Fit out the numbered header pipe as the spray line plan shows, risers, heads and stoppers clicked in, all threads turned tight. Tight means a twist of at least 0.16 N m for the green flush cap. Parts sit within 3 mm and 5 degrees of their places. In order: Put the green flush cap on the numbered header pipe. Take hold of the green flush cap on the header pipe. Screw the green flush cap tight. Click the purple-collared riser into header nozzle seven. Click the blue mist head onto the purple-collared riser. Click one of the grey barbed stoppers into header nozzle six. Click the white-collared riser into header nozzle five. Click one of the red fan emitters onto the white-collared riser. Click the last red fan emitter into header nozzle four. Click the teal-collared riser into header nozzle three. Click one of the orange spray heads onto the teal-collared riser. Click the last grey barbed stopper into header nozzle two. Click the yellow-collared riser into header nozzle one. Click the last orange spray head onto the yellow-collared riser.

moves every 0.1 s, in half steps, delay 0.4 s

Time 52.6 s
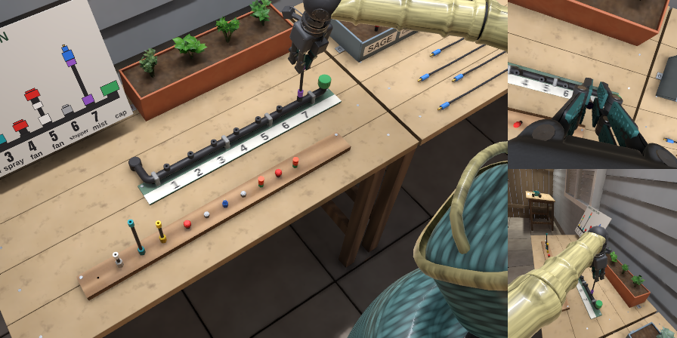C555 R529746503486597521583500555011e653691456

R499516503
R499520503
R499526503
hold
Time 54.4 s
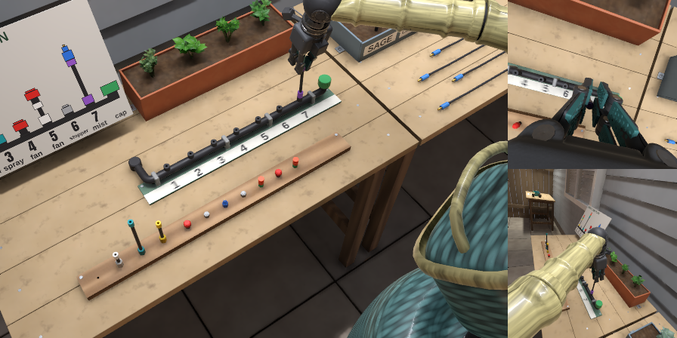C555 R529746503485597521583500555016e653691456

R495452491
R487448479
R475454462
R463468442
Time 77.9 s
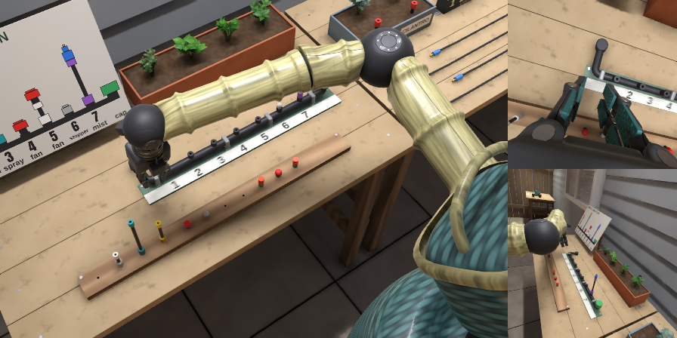C555 R439758424486597521583500555032e564690447

R446500422
R467500427
R492500433
R517502434
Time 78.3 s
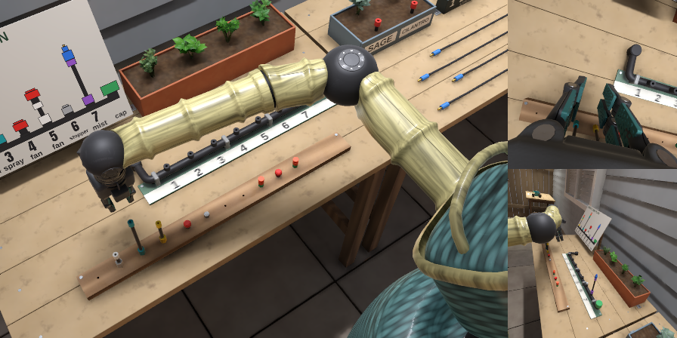C555 R422758408486597521583500555032e546691436

R531508438
R532516448
R522530464
R513544481e497528503
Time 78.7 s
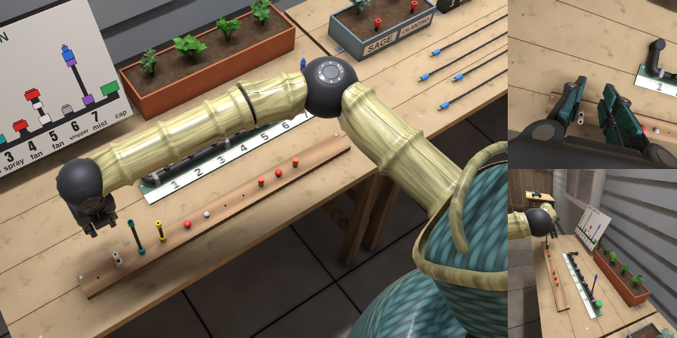C555 R417759393486597522583500555032e535691428

R505544494
R503536501
R501520502
R502508499
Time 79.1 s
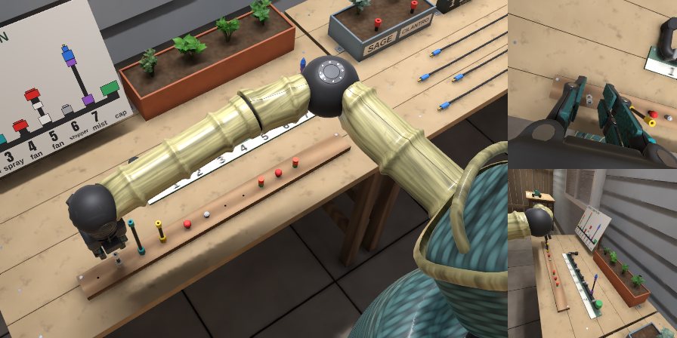C555 R422763383485596522583500556032e536690428

hold
R500500500
hold
R499500498500500500468
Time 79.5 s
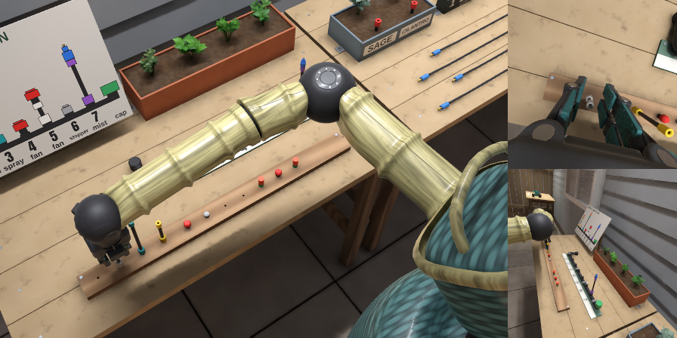C555 R423770383486597522583500555032e535695429

hold
hold
hold
hold
hold
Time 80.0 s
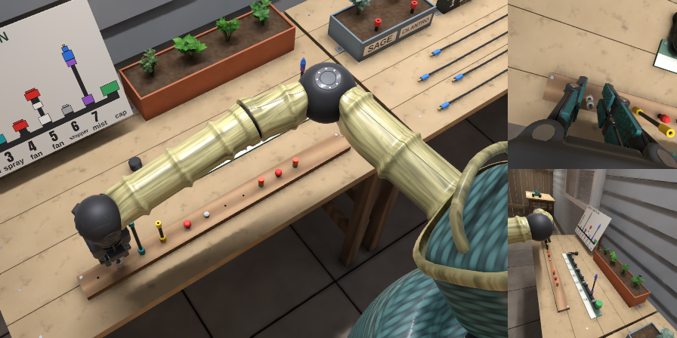C555 R423770383486597522583500555020e535695429

R500492500
R500482500
R495470506
R488462516
R479462534
R468470552
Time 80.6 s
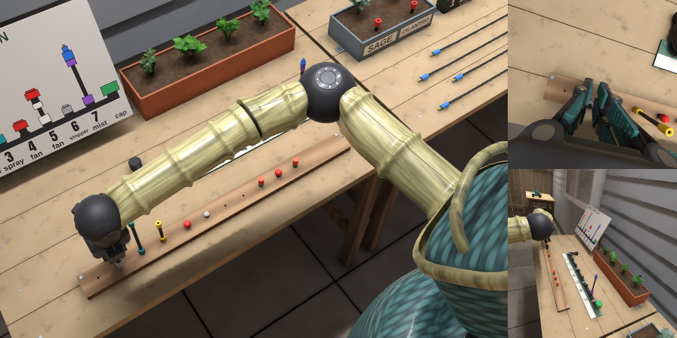C555 R423769383486597522583500555011e535695429

R469476562
R480480565
R505482570
R533482578
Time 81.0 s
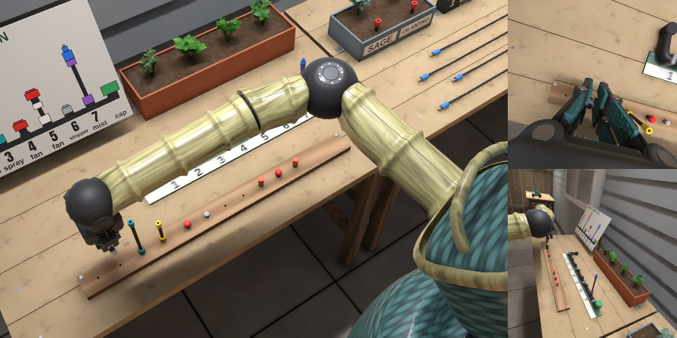C555 R420762388486597521583500555011e535691429

R555484581e564498549
R566484578
R573484573
R579484572
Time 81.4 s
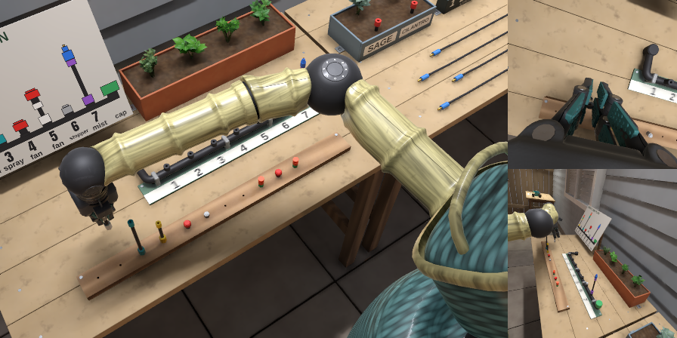C555 R417758403486597521583500556011e537690430

R582486569
R585486570e589496543
R586488567
R585488565
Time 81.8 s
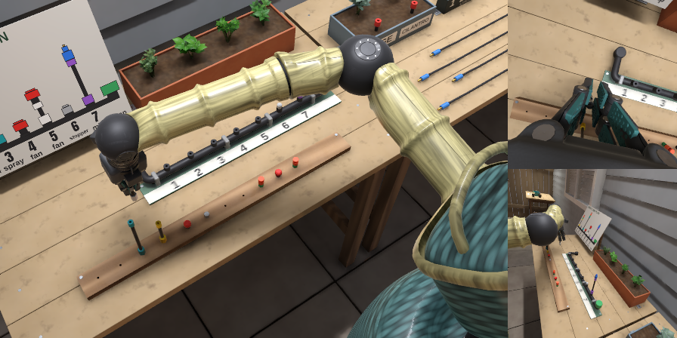C555 R432754419485596522583501556011e553689441

R585488565
R584488568e590498526
R584488568e589500522
R582490569e588502519
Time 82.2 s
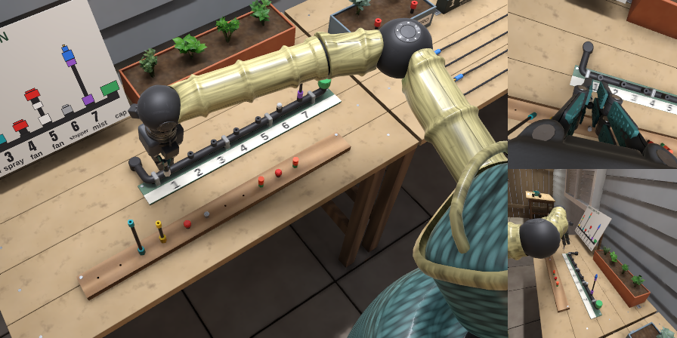C555 R450751434485596522583501556011e573687451

R582488569e586500515
R580490569e585500511
R580492574e582500508
R576494577e575506506
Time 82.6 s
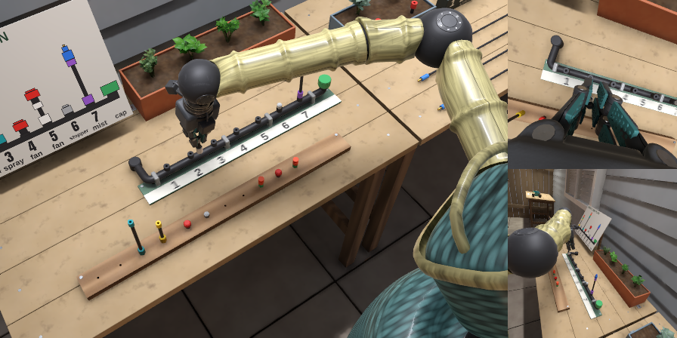C555 R468749449485596522583500556011e593686457

R570496577e570508503
R563502573e561510502
R552510565e551512501
R541518552e536514501
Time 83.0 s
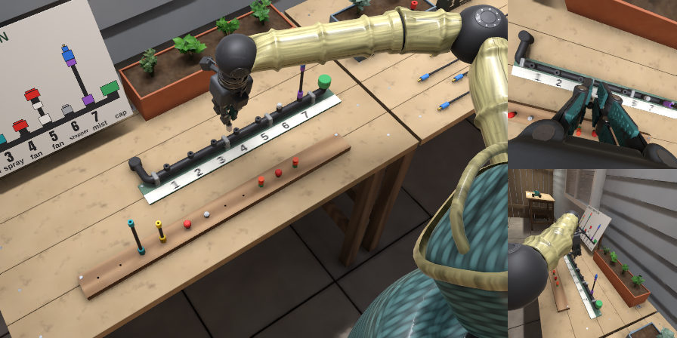C555 R485747465485597521583500556011e612687459

R528526535
R514530517
R504526505
R500512500
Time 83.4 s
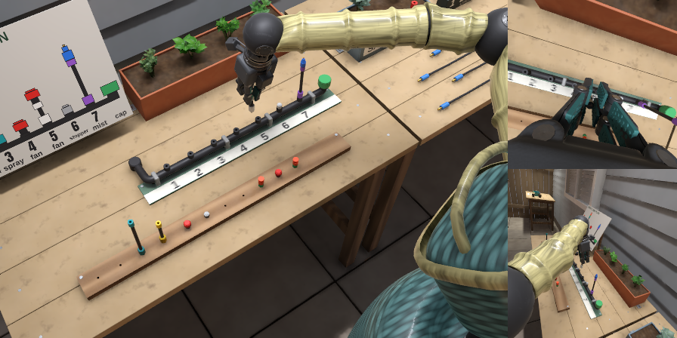C555 R498748480485597521583500556011e626689460

hold
R500498500
hold
R497504499
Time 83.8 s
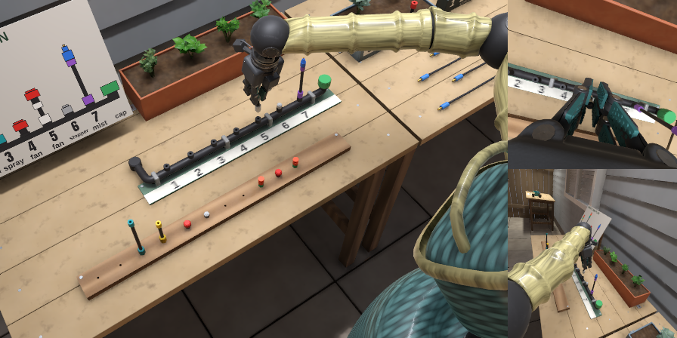C555 R501754483486597521583500556011e629692460

R497512499
R499516498
R500518500
R500516500
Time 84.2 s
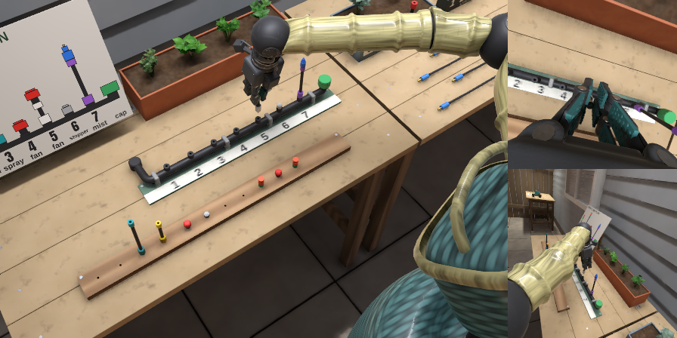C555 R501754483486597521583500555011e629692460

R500514500
R499512498
R502510499
R502510499
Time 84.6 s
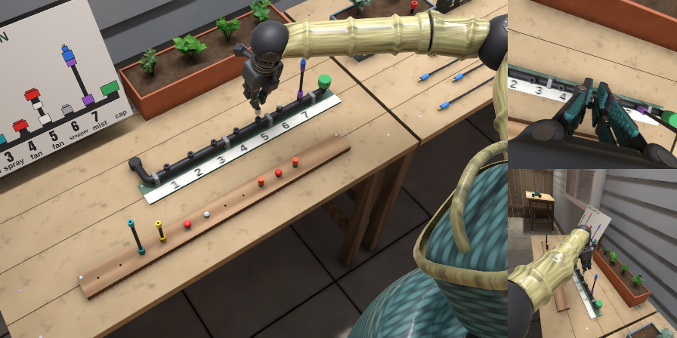C555 R501757483485597522583500555011e629693461

R500510500
R499510498
R499506498
R500502500
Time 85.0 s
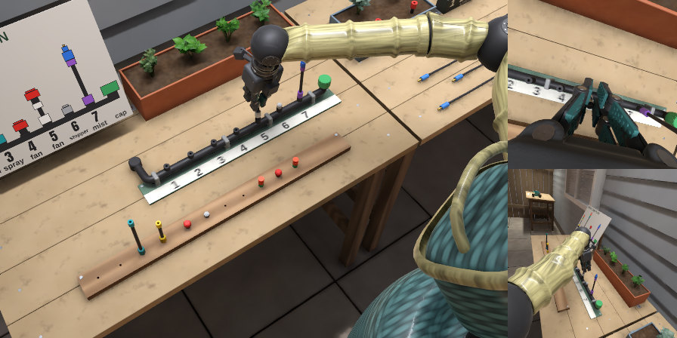C555 R501760483486597522583500555011e629694461

hold
hold
R498508501
R498514501
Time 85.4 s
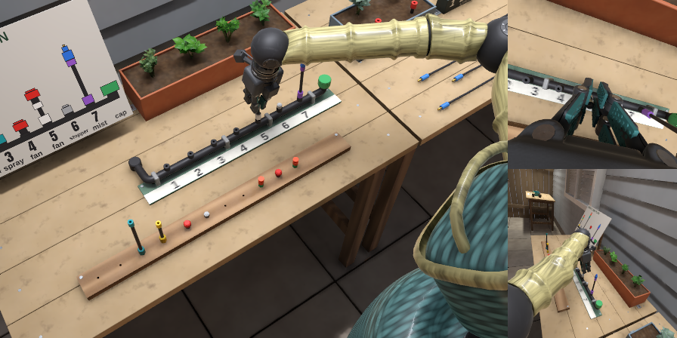C555 R501762483485597522583500556011e629695461

R498520501
R499526503
R496526501
R496522501e496514501
R498514501e496510501
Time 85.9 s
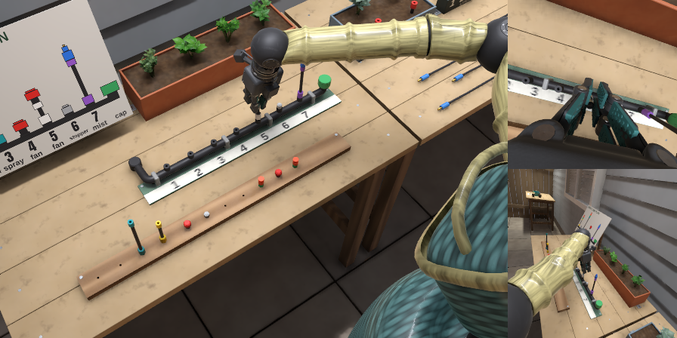C555 R501762483486597522583500555011e629695461

R497504499500500500500e504508501
R497498499e498502501
R497494499
R497492499
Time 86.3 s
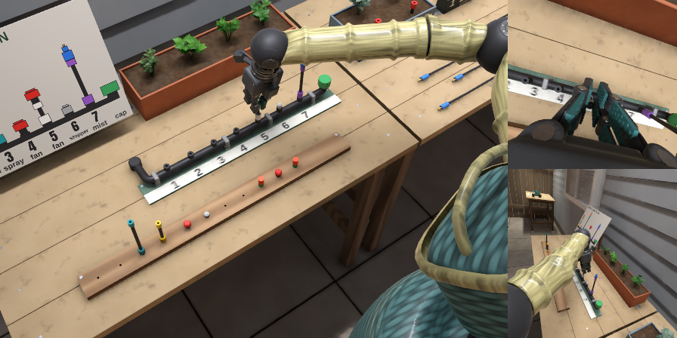C555 R501762483486597521583500556011e628695461

hold
hold
R500492500500500500521
hold
hold
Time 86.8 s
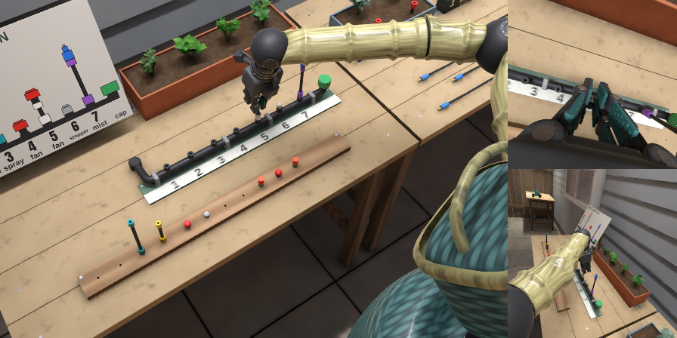C555 R501762483486597521583500556011e629696461

R499500498
R499492498
R499472498
R503458489
R508464472
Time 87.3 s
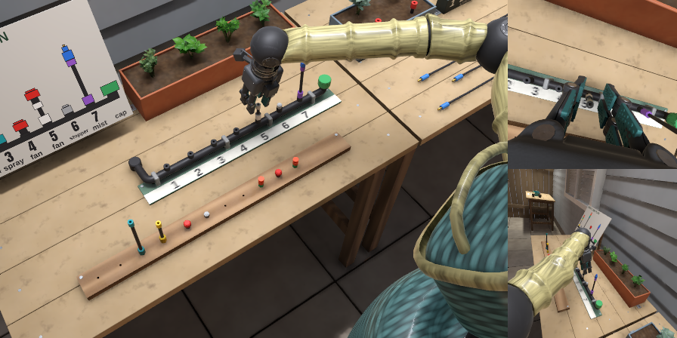C555 R501761483486597521583500556032e629695461

R514480452
R519500433
R524520417e525506499
R528536408e527514500
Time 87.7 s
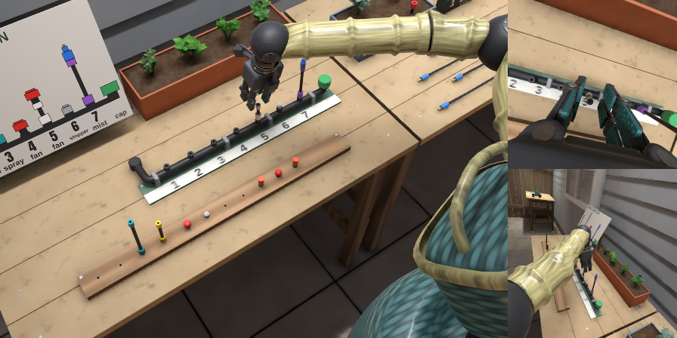C555 R501756483486597521583500556032e629693460

R529544405e519518500
R528544408e513514500
R524544417e511514501
R519542433e507516502
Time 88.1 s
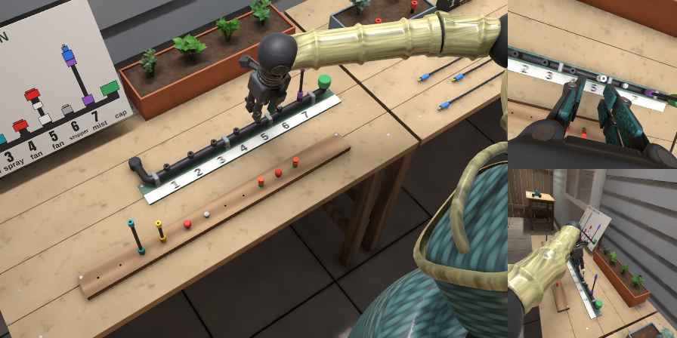C555 R505755469486597522583500556032e634691460

R513546456e499522503
R507554477e497526503
R501550491e495530504
R499538498e497524503
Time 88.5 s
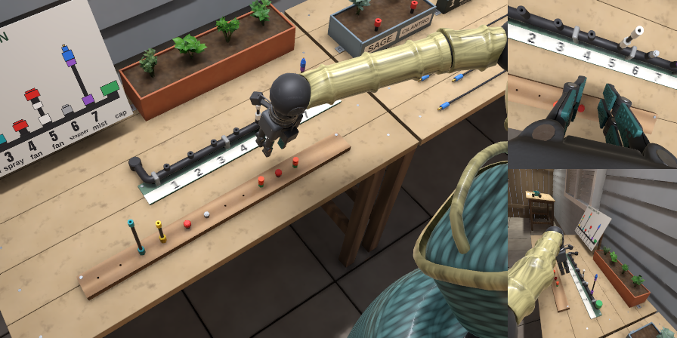C555 R511765450486596522583500556032e637694460

R500522500
hold
hold
hold
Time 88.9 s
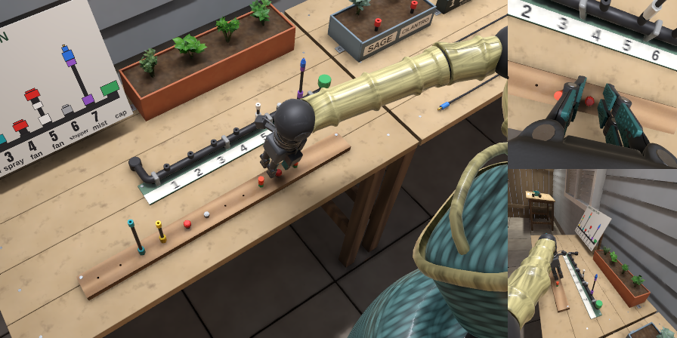C555 R513775444486597522583500556032e637700460

R497500499500500500468
R500500500
hold
hold
R500494500
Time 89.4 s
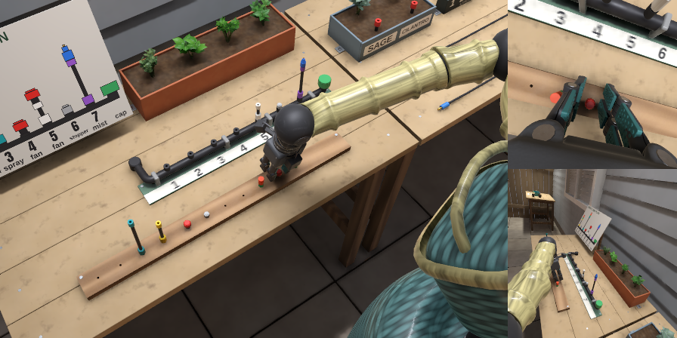C555 R513778444486597521583500556032e636701461

R500482500
R497466505
R495450512
R491440530
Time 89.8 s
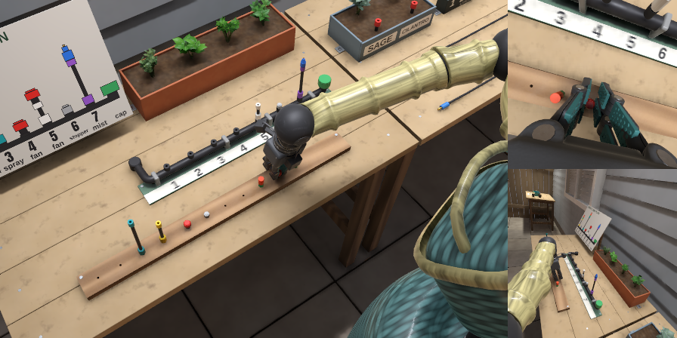C555 R513778444486597521583500556016e636701461

R483434553e503474497
R478428572e497476497
R476428577e489474497
R475424579e489470497
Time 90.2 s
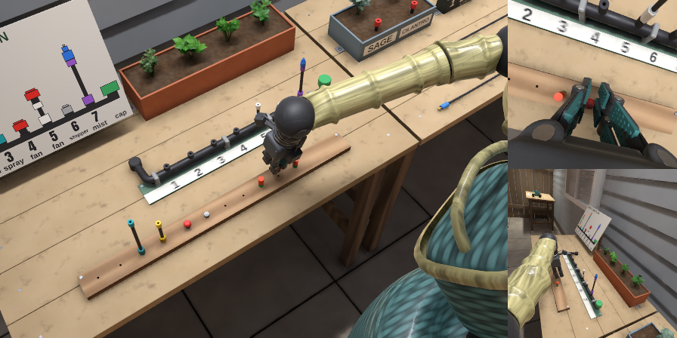C555 R513771445486597521583500556015e637697460

R475428579e482472497
R474438577e479478498
R477456572
R480480563
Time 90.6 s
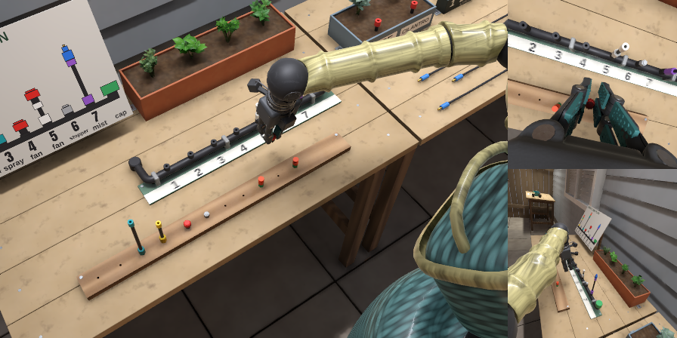C555 R509757459486597521583500556015e636691460

R485506551
R490526535
R495536516
R499530503
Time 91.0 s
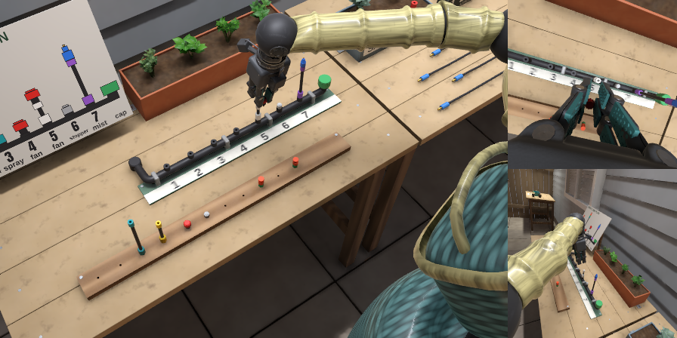C555 R503744475486597521583500556015e632687459

R497514499
hold
R500498500
R502500499
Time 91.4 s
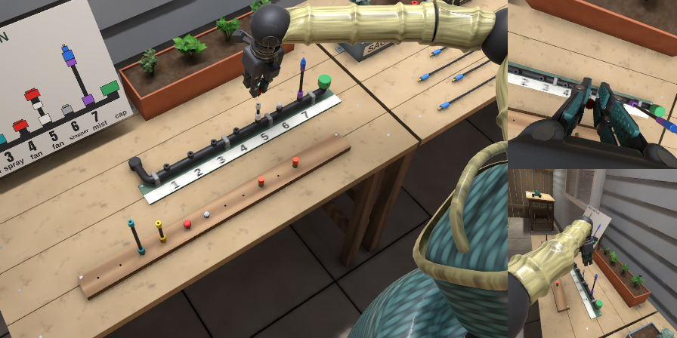C555 R501747483486597521583500556015e629689460

hold
hold
R500508500
R500518500
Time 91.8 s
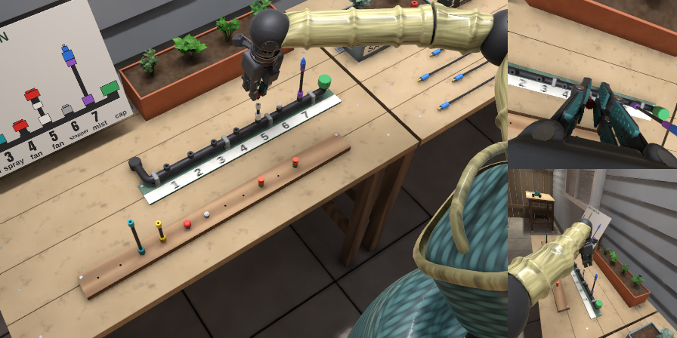C555 R501749483486597521583500556015e629689460

R500520500
R497516499
R499512498
R499510498e501514502
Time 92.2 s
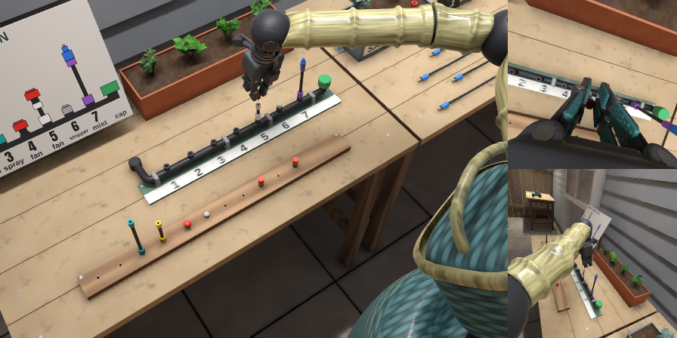C555 R501750483486597521583500556015e629690460

R500510500e501512502
R500510500
R500506500
R499506498
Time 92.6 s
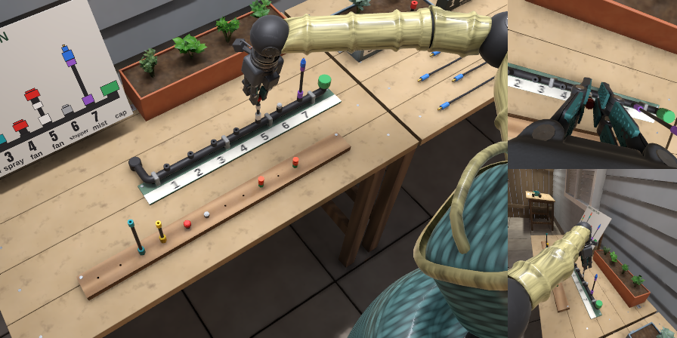C555 R501754483486597521583500556015e629691460

hold
hold
R500508500
R498512501
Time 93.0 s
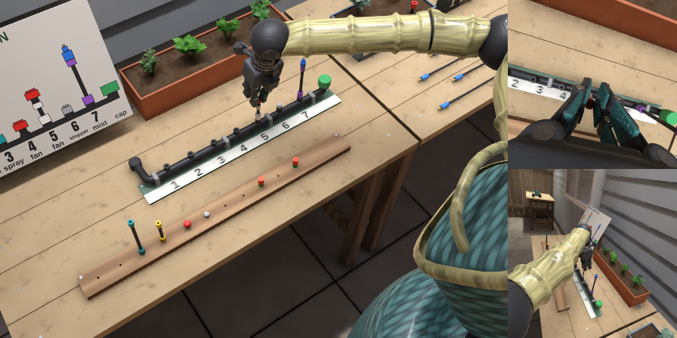C555 R501756483486597521583500556015e629693460

R499518503
R499520503
R499520503
R498518501
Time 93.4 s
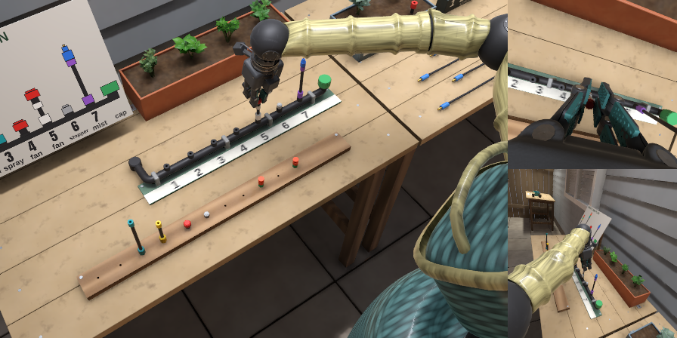C555 R501756483486597521583500556015e629693460

R498510501
R497504499
R499498498
R499494498
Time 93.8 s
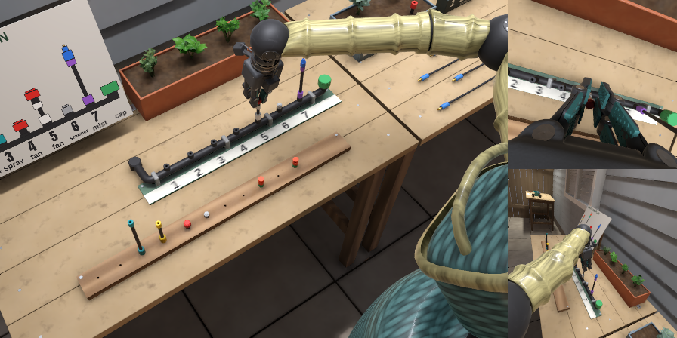C555 R501756483486597521583500556015e629693460

hold
hold
R500494500500500500517
hold
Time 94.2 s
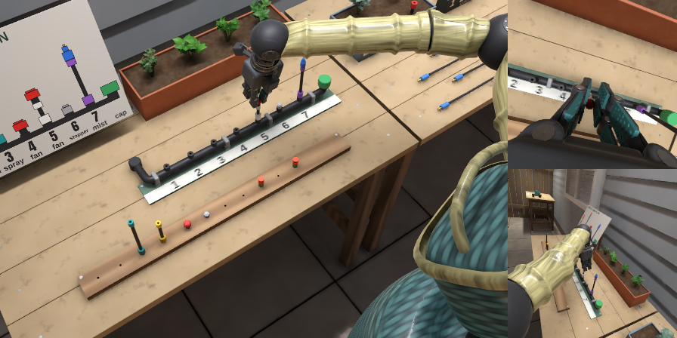C555 R501756483486597521583500556015e629693460

hold
R499500498
R499490498
R499472496
R494464487
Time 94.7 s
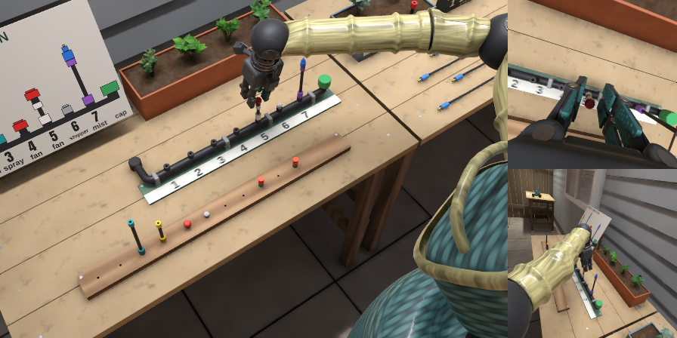C555 R501755483486597521583500556033e629692460

R482468470
R472478450e475490500
R462488432e466494500
R454502420e458496501
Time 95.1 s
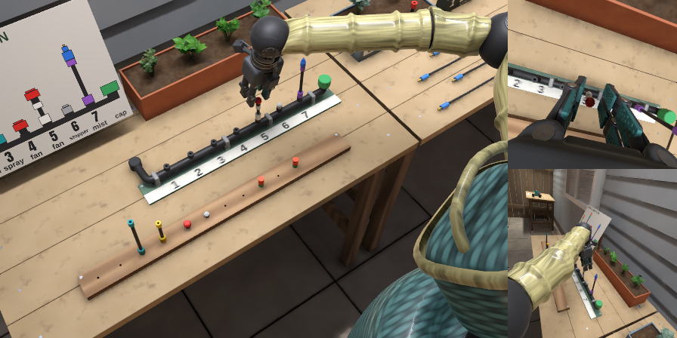C555 R501753483486597521583500556033e629691460

R450512413
R449520409
R450524407
R451526411e441506498
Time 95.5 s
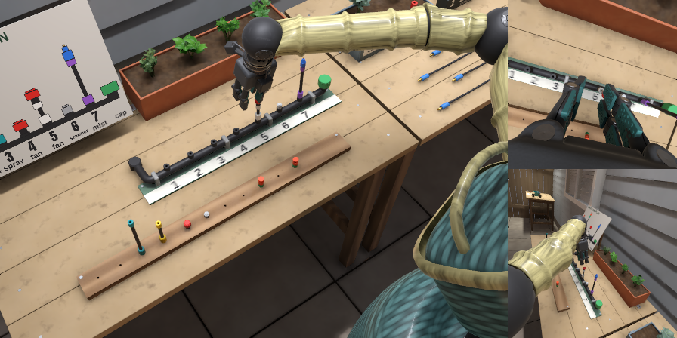C555 R495748473486597521583500556033e624688460

R450528413e434510496
R450530413e429512493
R449532409e428512491
R450532409e425512488
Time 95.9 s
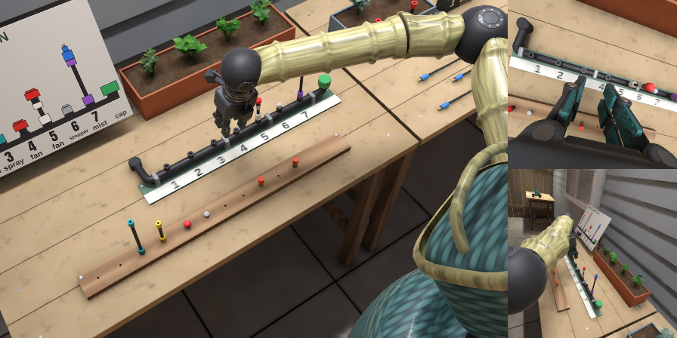C555 R485752454486597522583499555033e612687459

R451530411e426508485
R452528414e428508483
R453528418e429514482
R461530428
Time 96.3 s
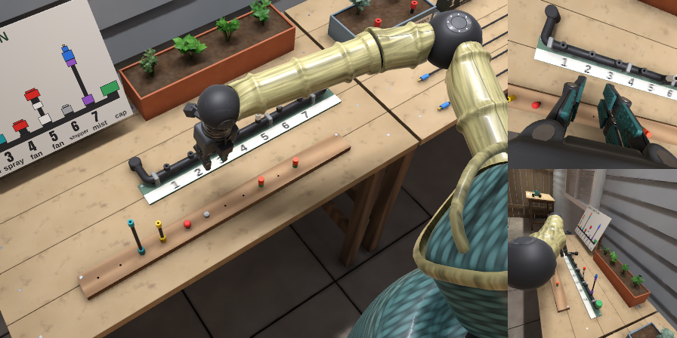C555 R474758435486597522583500555033e597689458

R469534443
R479542460
R488548481
R496544493
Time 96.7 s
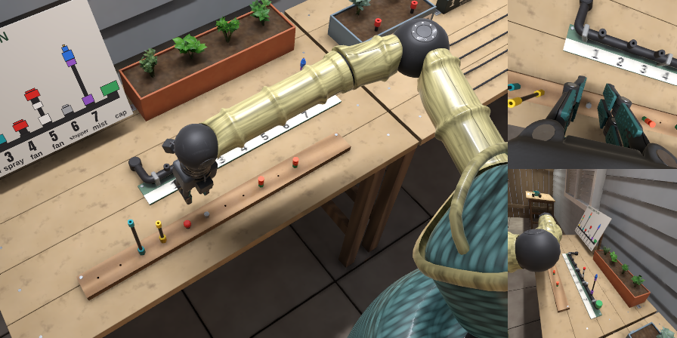C555 R464764417486597522583499555033e581691454

R499532498
R502520499e501516502
R500508500e501514502
Re503504501
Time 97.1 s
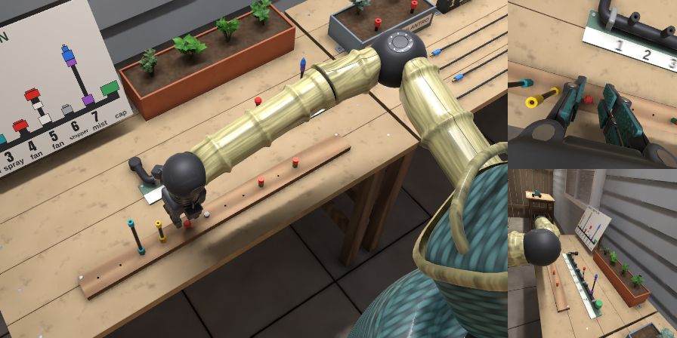C555 R459773408486597522583499555033e572695451

hold
R502500499
hold
R501500502
